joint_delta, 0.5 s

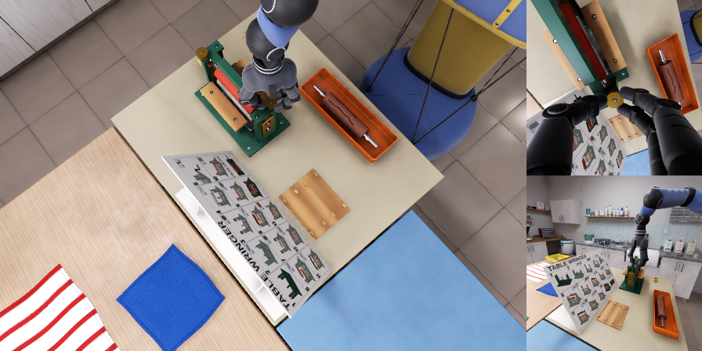R joints 127 38 -123 106 -74 25 14, 752 -251 202, 0 0 -100, -75 66 0, 16, tips 0 -22 176, 15 18 177, -15 16 177. Torso joints 642. Base. Camera 1065 19 1107, -18 -18 -97, -63 77 -3

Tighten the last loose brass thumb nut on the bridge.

R499500499499500500494506t500496500i500504500m500504500 B500500500
